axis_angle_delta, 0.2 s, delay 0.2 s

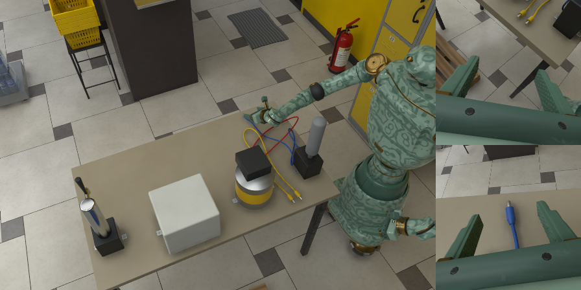R 588 -471 87, 14 -82 -56, -98 -18 1, 75. L 471 318 171, 48 -67 -57, -81 -58 0, 78. Base. Camera 1248 733 1564, -22 -58 -79, -92 39 -3

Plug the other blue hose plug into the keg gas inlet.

right position: 0.7 -2.4 -3.6; rotation: 0.91 0.00 0.42 0.9; gripper: 2.9
left position: 0.0 0.0 0.0
base: 0.0 0.0 0.0
